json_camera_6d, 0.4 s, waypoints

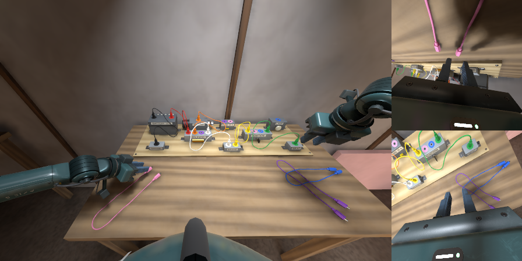R 381 33 433, 10 46 88, 97 17 -19, 26. L -221 153 548, 44 22 87, -79 -37 49, 26. Base. Head 0 38. Camera 507, 0 -79 -62
{"right": {"position": [0.381, 0.033, 0.433], "rotation": [0.236, -0.875, 0.423, 0.967, 0.166, -0.195], "gripper": 0.026}, "left": {"position": [-0.221, 0.153, 0.548], "rotation": [-0.427, 0.904, -0.011, -0.792, -0.368, 0.488], "gripper": 0.026}, "base": [0.000, 0.000, 0.000], "head": [-0.002, 0.664]}

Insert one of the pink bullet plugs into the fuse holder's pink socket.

{"right": {"position": [0.381, 0.032, 0.433], "rotation": [0.236, -0.875, 0.423, 0.967, 0.166, -0.194], "gripper": 0.026}, "left": {"position": [-0.215, 0.173, 0.578], "rotation": [-0.421, 0.907, -0.010, -0.799, -0.365, 0.478], "gripper": 0.026}, "base": [0.000, 0.000, 0.000], "head": [-0.001, 0.664]}
